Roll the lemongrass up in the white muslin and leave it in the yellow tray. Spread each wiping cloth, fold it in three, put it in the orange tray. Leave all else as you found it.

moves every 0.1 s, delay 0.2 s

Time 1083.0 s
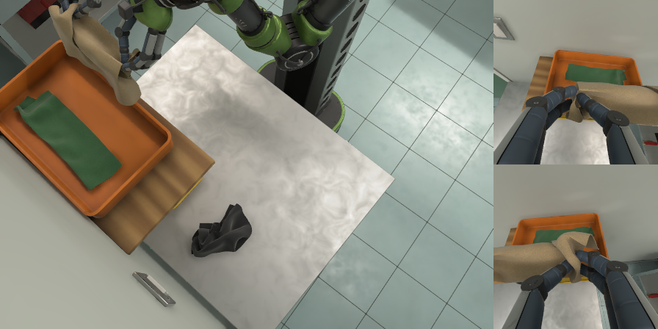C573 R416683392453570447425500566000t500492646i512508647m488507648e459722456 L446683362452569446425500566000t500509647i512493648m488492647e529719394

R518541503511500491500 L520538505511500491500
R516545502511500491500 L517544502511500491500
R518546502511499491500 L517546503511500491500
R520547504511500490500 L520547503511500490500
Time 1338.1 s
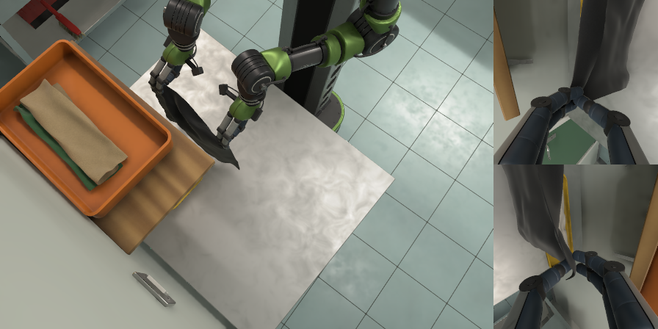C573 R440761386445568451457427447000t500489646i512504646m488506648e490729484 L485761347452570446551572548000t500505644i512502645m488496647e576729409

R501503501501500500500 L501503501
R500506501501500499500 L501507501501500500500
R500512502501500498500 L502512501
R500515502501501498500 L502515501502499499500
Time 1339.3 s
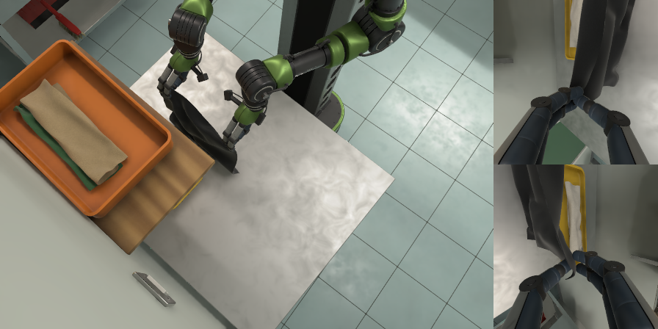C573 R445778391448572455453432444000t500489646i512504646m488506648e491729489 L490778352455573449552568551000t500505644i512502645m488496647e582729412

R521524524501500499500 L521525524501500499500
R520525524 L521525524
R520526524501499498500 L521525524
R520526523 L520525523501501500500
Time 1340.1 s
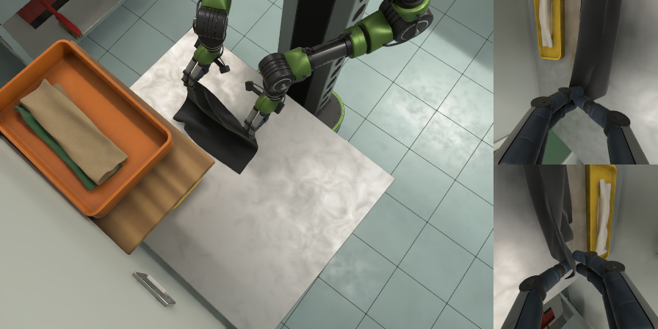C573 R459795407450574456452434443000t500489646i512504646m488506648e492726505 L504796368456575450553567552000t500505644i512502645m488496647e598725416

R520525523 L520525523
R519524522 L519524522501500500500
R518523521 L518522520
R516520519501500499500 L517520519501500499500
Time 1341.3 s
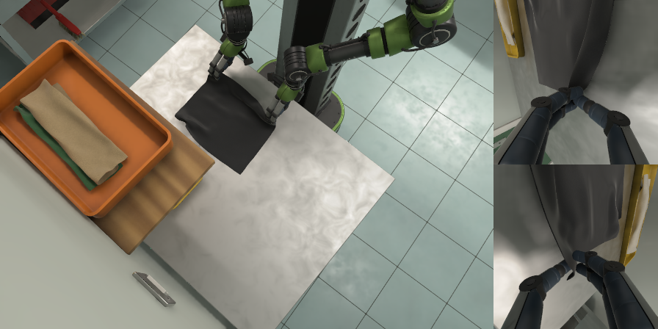C573 R475817426451576457451435442000t500489646i512504646m488506648e482722514 L520817386457576452555564554000t500505644i512502645m488496647e609721408

R503505502500500499500 L503506503
R501502501
hold
hold
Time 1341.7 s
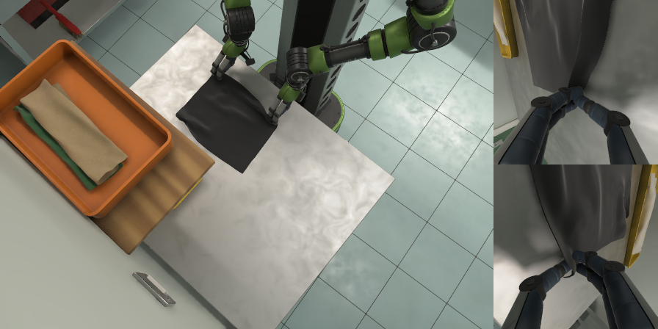C573 R476820427451576458450436442000t500489646i512504646m488506648e481723514 L521820387457576452555564554000t500505644i512502645m488496647e609721407

hold
hold
R500500500
L499500500
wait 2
R500500500
hold
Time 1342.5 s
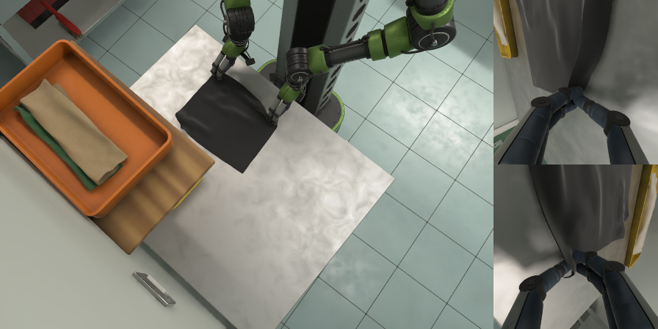C573 R476820427451576458450436442000t500489646i512504646m488506648e482723514 L521820387457577452555564554000t500505644i512502645m488496647e609721407

hold
R501500502 L501500501
R503500504
R506500507 L503500503
R508499509 L503500504
R509499510 L504500505
R509500511 L503500505
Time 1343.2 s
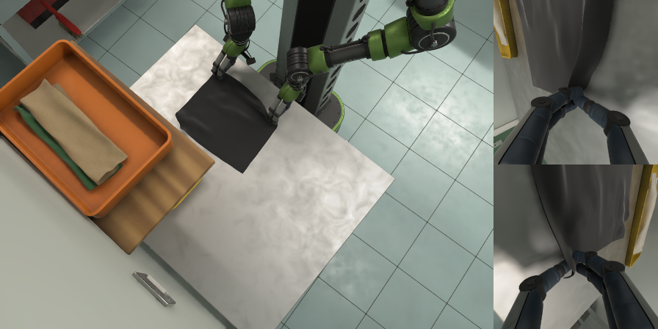C573 R477820428451576458450436442000t500489646i512504646m488506648e480722514 L521820387457577452555564554000t500505644i512502645m488496647e610721406

R509500511 L504500505
R509500511 L503500505
R507499508 L503500504
R505500506 L502499503
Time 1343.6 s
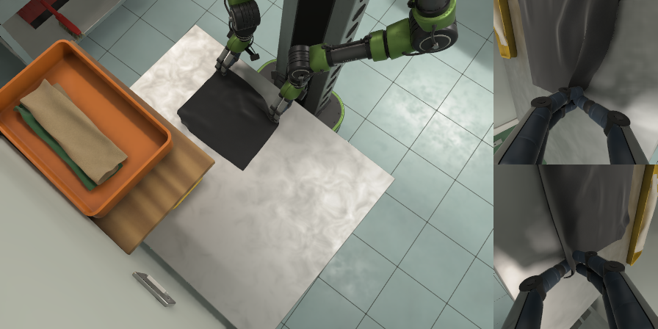C573 R480820432451576458450436442000t500489646i512504646m488506648e475721515 L523820389457576452555564554000t500505644i512502645m488496647e610721404

R503500503
R502500502
hold
hold
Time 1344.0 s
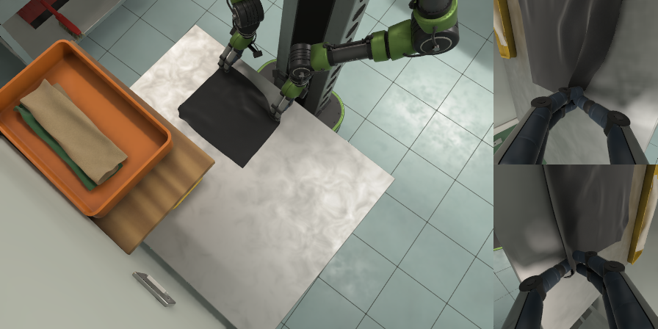C573 R482819434451576458450436442000t500489646i512504646m488506648e473721515 L523820390457577452555564554000t500505644i512502645m488496647e611720403

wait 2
R501500501 L501500501
R502500502 L502500502
R504500504 L504500504
R505500505 L505500505
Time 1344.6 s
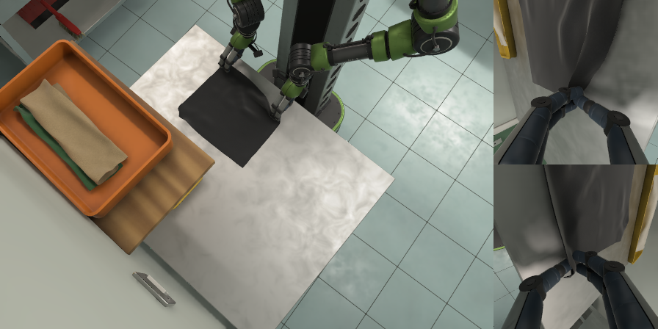C573 R482819434451576458450436442000t500489646i512504646m488506648e472721515 L523820390457577452555564554000t500505644i512502645m488496647e611720402

R506499505 L506500505
R506499505 L506500505
R505500504 L505500504
R504500503 L504500503
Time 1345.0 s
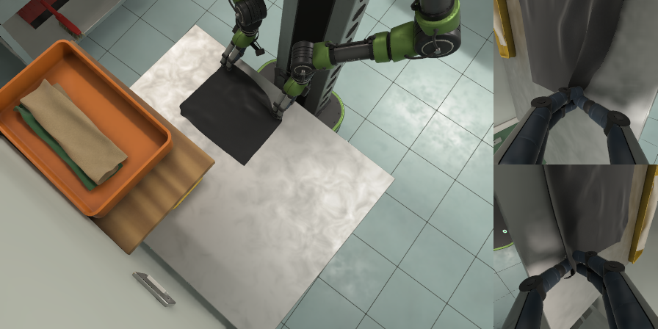C573 R484819436451576457450436442000t500489646i512504646m488506648e469720515 L525820392457576452555564554000t500505644i512502645m488496647e612720400

L502500502
R501500501
hold
hold
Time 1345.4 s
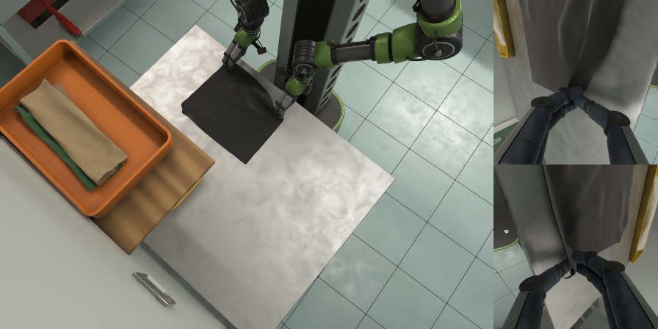C573 R485819436451576458450436442000t500489646i512504646m488506648e468720514 L526820393457577452555564554000t500505644i512502645m488496647e612719399

hold
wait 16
R501499501t500523487i500486492m500480489 L501499501t500483490i500510493m500516491
R502498502t500507494i500501497m500497495 L502498502t500499497i500494499m500500497
R502498502t500489499i500517500m500514498 L502498502t500517501i500480501m500488499
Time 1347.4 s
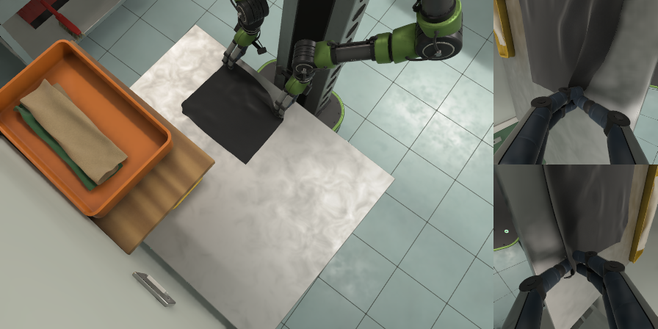C573 R485819436451576458450436442000t500489646i512504646m488506648e468720514 L526820393457577452555564554000t500505644i512502645m488496647e612719399

R502498502t500483500i500520501m500518499 L502498502t500519502i500475502m500481500
R502497502t500481501i500521501m500520500 L502498502t500523503i500478502m500477501
R502497503t500490501i500511501m500511501 L502497503t500511501m500486501
R502497503t500497500m500505500 L502497503m500494500
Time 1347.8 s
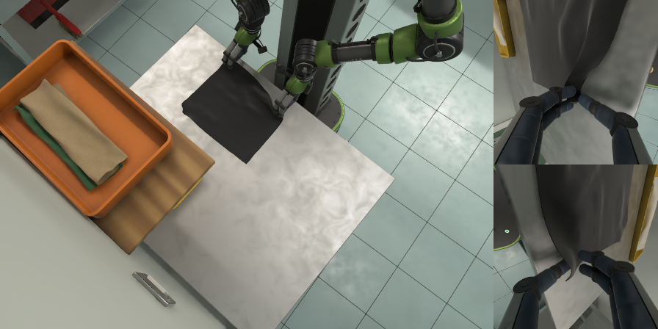C573 R486819437451576458450436442024t500478645i512519646m488519646e467720514 L527819393457577452555564554020t500520645i512483646m488483646e613719397

R502498502m500501500 L502498503
R502498502 L501498503m500501500
R502498502i500499500 L501497502
R502497503 L502497502
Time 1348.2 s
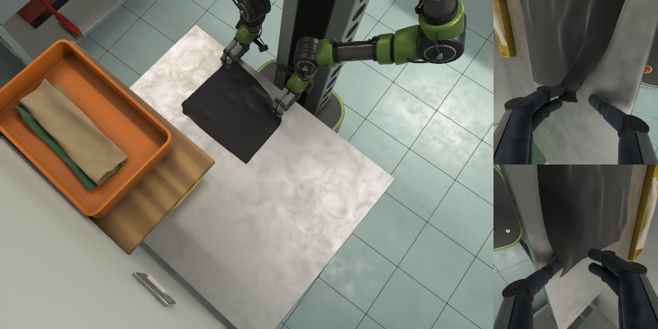C573 R486818438451576458450436442037t500472645i512527647m488526646e465720514 L527818394457577452555564554037t500528645i512474646m488473646e613719396

R502497503 L502497502
R503495504 L503495503
R503493504 L503493504
R503491504 L503491504
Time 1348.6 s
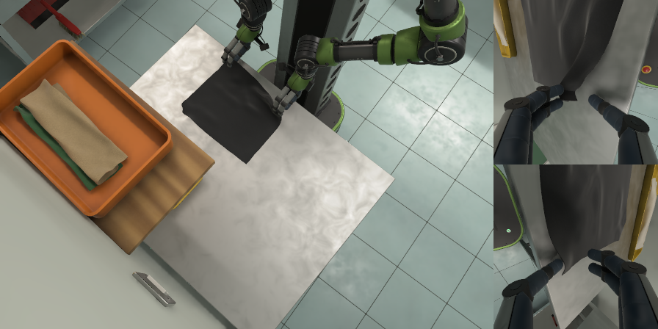C573 R487817439451576458450436442037t500472645i512526647m488526646e464719513 L528817395457577452555564554037t500528645i512474646m488474647e614718394

R502490502501500500500 L502490503501499499500
R500489498503499496500 L501489502504499497500
R498489494505499492500 L498488501508498494500
R496489491506499489500 L496488501511498493500
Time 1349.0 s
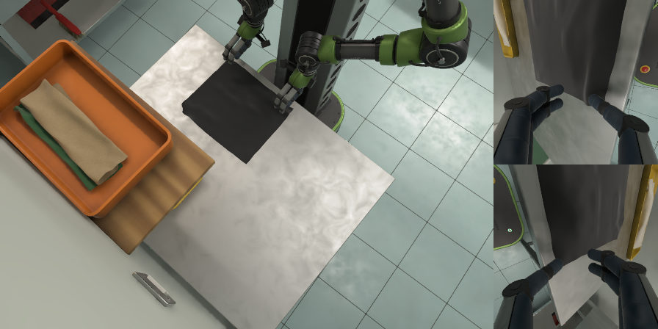C573 R488814440451577458450436441037t500472645i512526647m488526646e463719515 L529814396458577453555563554037t500528645i512474646m488474647e615717393

R494490489506498489500 L493488500512497492500
R492492487506498489500 L493491499512497492500
R491493486506498489500 L493494497512498492500
R490496485508499489500 L493497494511499491500
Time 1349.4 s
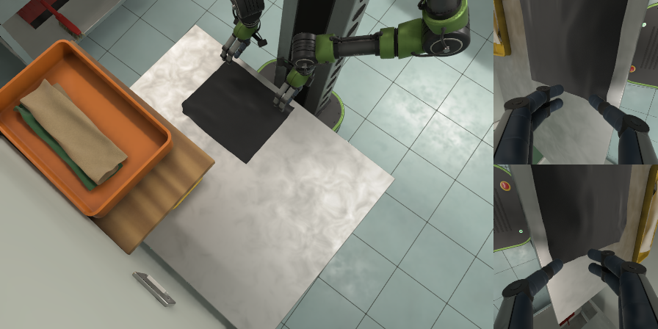C573 R487811437462585463444447436037t500472645i512526647m488526646e476719521 L528810397466586462558551563037t500528645i512474646m488474647e614719405

R489498485509499490500 L491498491511499491500
R489500486511500490500 L490500489511499490500
R488501486511500490500 L489502488510500491500
R488503486511500491500 L489504487509500491500
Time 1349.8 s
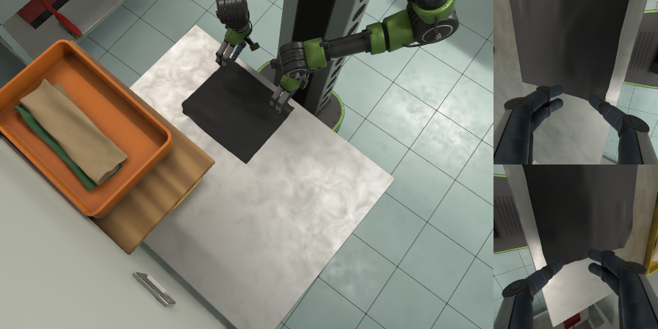C573 R484809432474592471439461431037t500472645i512526647m488526646e489722516 L525809395476593473562536570037t500528645i512474646m488474647e606722413

R488504487510500492500 L489504487508500492500
R491504490509500493500 L491503490507500494500
R494503493506500495500 L494502493505500496500
R497501496504500497500 L497502496
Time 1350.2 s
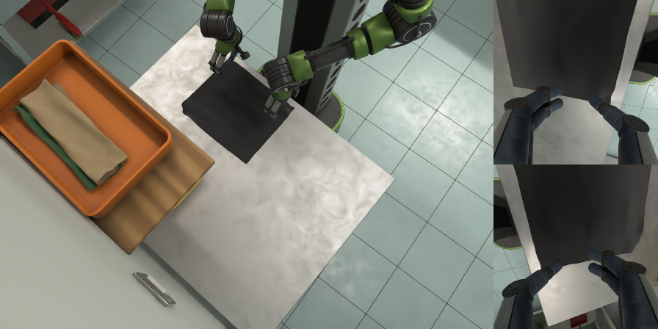C573 R480811428485597483436477427037t500472645i512526647m488526646e493726504 L522811391485598484565522573037t500528645i512474646m488474647e595726414

hold
L500500500
hold
hold
